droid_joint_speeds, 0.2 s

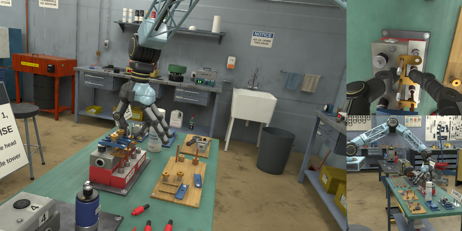R joints -29 61 -47 91 57 51 127, 811 -17 119, 6 2 -100, -98 -21 -6, 14, tips 0 -19 176, 30 125 157, 0 18 178, -30 124 158. Torso joints 567. Camera 392 674 415, 36 -89 -27, -91 -40 12

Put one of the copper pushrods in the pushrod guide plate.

[-0.06, -0.11, -0.09, 0.05, -0.07, 0.05, 0.01, 0.90, 0.000, 0.000, 0.000, 0.000, 0.000, 0.000, 0.000, 0.000, 0.000, 0.000, 0.000, 0.000, -0.003]
